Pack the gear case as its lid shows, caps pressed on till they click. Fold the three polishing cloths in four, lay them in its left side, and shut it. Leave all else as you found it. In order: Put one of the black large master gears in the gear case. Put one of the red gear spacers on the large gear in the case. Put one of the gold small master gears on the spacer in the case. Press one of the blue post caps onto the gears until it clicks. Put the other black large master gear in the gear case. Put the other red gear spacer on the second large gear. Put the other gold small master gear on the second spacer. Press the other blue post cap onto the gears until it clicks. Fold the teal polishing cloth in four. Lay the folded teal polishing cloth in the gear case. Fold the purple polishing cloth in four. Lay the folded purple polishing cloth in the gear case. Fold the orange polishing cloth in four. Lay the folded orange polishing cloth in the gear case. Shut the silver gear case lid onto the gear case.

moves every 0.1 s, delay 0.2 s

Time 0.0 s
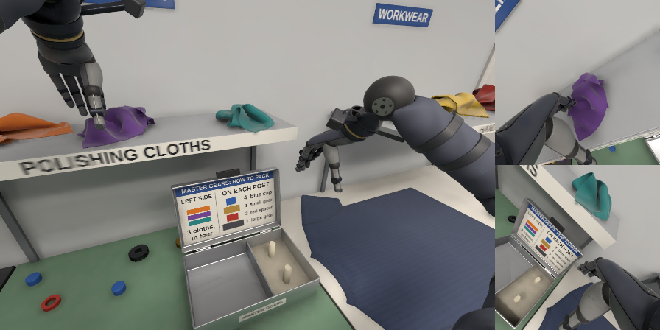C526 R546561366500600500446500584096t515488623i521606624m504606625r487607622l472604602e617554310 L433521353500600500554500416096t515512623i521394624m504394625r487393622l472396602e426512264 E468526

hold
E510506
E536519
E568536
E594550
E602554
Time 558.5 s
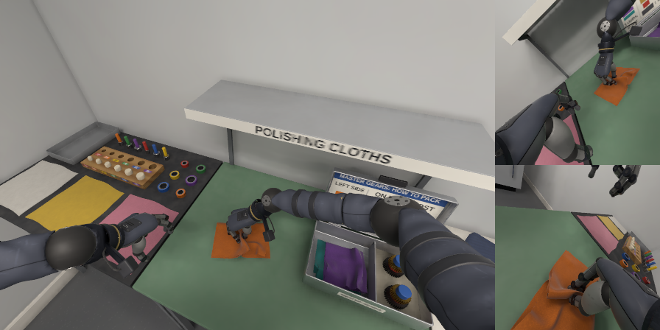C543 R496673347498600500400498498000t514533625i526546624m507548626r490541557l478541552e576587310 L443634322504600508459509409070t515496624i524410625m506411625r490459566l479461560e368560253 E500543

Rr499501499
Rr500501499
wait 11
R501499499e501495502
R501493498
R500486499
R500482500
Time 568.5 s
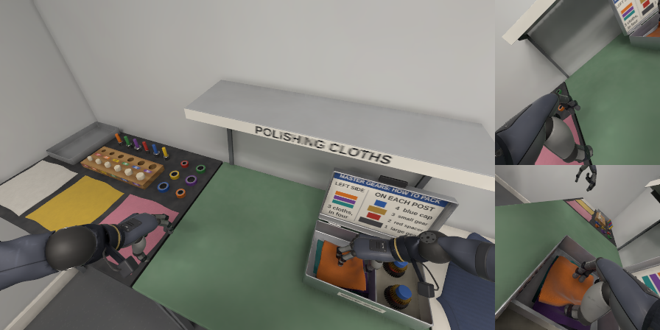C543 R584665321491599504408490537057t515511625i525583626m507583625r490541563l479539558e638567261 L443634322504600508459509409070t515496624i524410625m506411625r490459566l479461560e368560253 E500543

hold
Rr500499501
hold
R500499500
R500498500
R500498500
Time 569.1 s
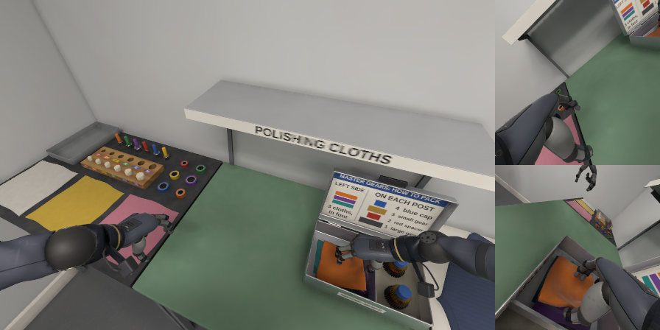C543 R584665321491599504408490537061t515509625i524585625m506585625r490540566l478539560e638567261 L443634322504600508459509409070t515496624i524410625m506411625r490459566l479461560e368560253 E500543

R499498500
R499498500
R500498500
hold
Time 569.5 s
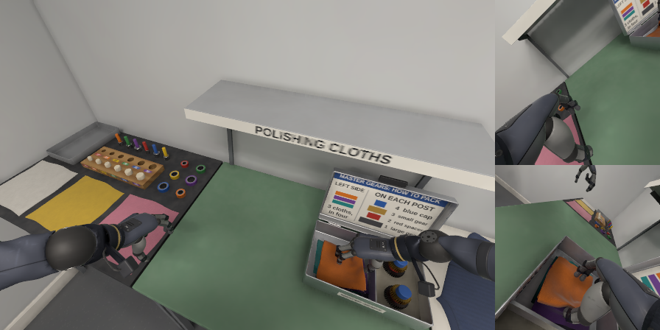C543 R584664321491599504408490537061t515509625i524585625m506585625r490540566l478539560e639567261 L443634322504600508459509409070t515496624i524410625m506411625r490459566l479461560e368560253 E500543

R500498499
hold
R500498500
hold
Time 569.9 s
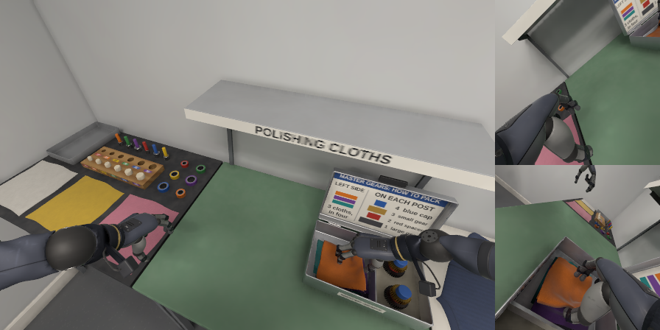C543 R584663321491599504408490537061t515509625i524585625m506585625r490540566l478539560e639566260 L443634322504600508459509409070t515496624i524410625m506411625r490459566l479461560e368560253 E500543

R500498500
R500498500
R500498500
R500497500
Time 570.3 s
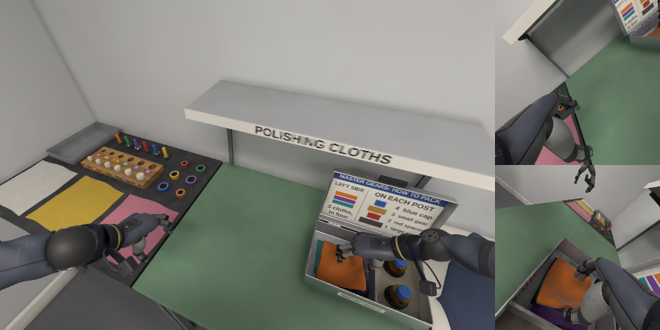C543 R584662321491599504408490537061t515509625i524585625m506585625r490540566l478539560e639566260 L443634322504600508459509409070t515496624i524410625m506411625r490459566l479461560e368560253 E500543

R500497500
R500497500
R500496500
R500494500
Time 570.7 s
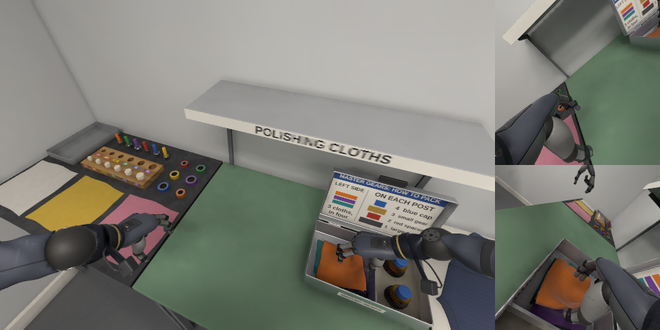C543 R584661321491599504408490537061t515509625i524585625m506585625r490540566l478539560e639565260 L443634322504600508459509409070t515496624i524410625m506411625r490459566l479461560e368560253 E500543

R500491499500501500500
R500487498500503500500
R499484498500504500500
R499481498500505501500
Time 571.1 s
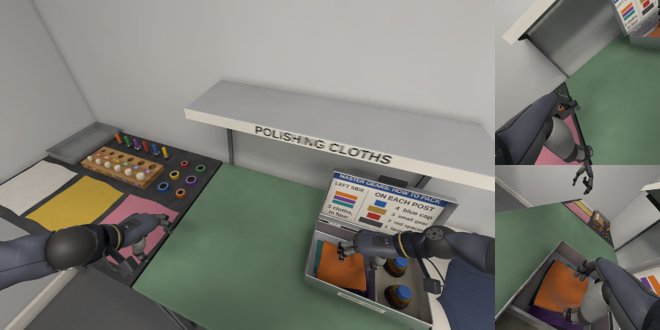C543 R584659321491599504408490537061t515509625i524585625m506585625r490540566l478539560e640564258 L443634322504600508459509409070t515496624i524410625m506411625r490459566l479461560e368560253 E500543

R499481497499507502500
R499481497499508503500
R500482496498508504500
R500483495498507504500
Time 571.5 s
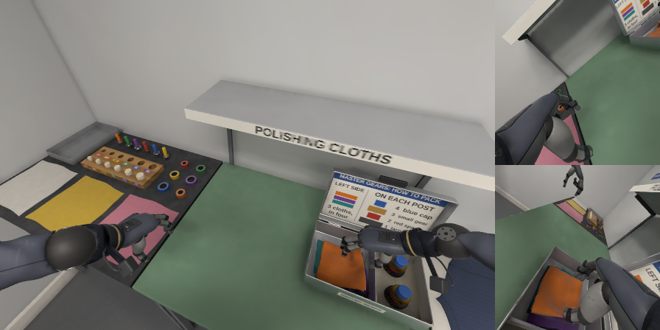C543 R584651320490599504411489545061t515509625i524585625m506585625r490540566l478539560e641560253 L443634322504600508459509409070t515496624i524410625m506411625r490459566l479461560e368560253 E500543

R500486495499507504500
R500488496499507504500
R500490496498506503500
R500492496499505502500
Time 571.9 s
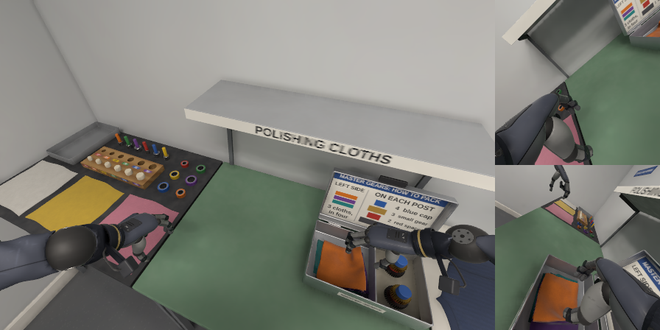C543 R583643318484599504419485556061t515509625i524585625m506585625r490540566l478539560e643557247 L443634322504600508459509409070t515496624i524410625m506411625r490459566l479461560e368560253 E500543

R500494497499504502500
R500496497499503502500
R500497498
hold
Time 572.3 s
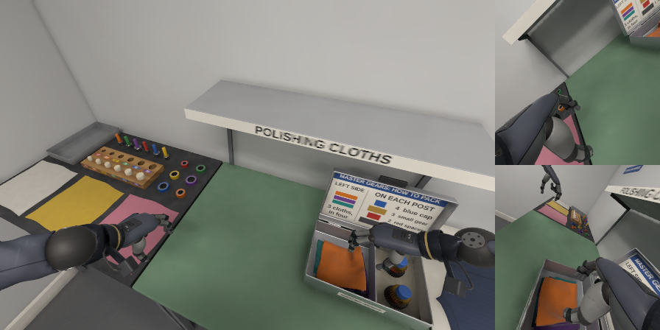C543 R583640317481598503423483562061t515509625i524585625m506585625r490540566l478539560e643555243 L443634322504600508459509409070t515496624i524410625m506411625r490459566l479461560e368560253 E500543

hold
hold
B500500497
B500500488
B500500474
